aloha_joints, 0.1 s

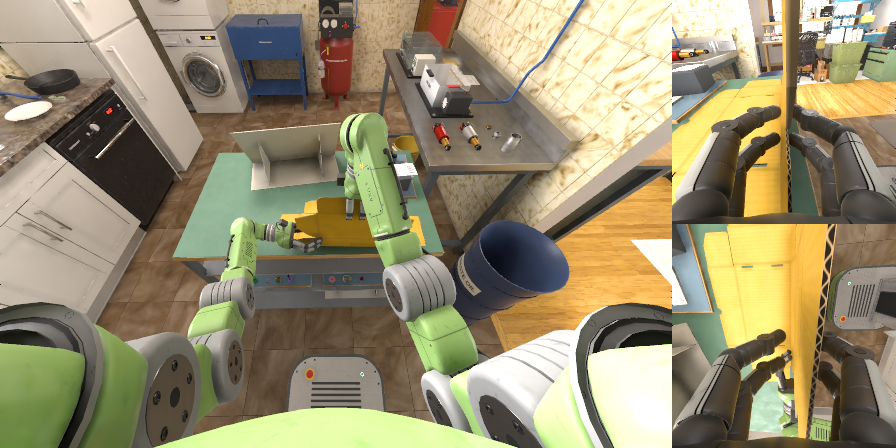R joints -18 1 87 33 110 157 -50, 535 -55 1045, 9 0 -100, -100 1 -9, 18, tips 18 -5 146, 18 29 146, -18 29 146, -18 -6 146. L joints 14 14 28 32 121 -127 20, 528 62 880, -2 -98 -17, -100 4 -9, 8, tips 19 13 147, 18 -11 145, -18 -12 146, -18 11 146. Torso joints 722. Base. Head 0 54. Camera 107 1 1559, 58 0 -81, 0 -100 0
[0.243, 0.249, 0.489, 0.550, 2.107, -2.208, 0.354, 0.06, 0.019, 0.013, 0.147, 0.018, -0.011, 0.145, -0.018, -0.012, 0.146, -0.018, 0.011, 0.146, -0.320, 0.023, 1.512, 0.579, 1.924, 2.742, -0.867, 0.14, 0.018, -0.005, 0.146, 0.018, 0.029, 0.146, -0.018, 0.029, 0.146, -0.018, -0.006, 0.146, 0.722, 0.000, 0.000, 0.000, 0.001, 0.949]

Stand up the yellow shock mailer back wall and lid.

[0.243, 0.249, 0.489, 0.551, 2.107, -2.208, 0.353, 0.23, 0.018, 0.023, 0.146, 0.018, -0.022, 0.146, -0.018, -0.023, 0.146, -0.018, 0.023, 0.146, -0.320, 0.023, 1.512, 0.579, 1.924, 2.741, -0.867, 0.10, 0.018, -0.004, 0.146, 0.018, 0.025, 0.147, -0.018, 0.026, 0.147, -0.018, -0.004, 0.146, 0.722, 0.000, 0.000, 0.000, 0.001, 0.949]
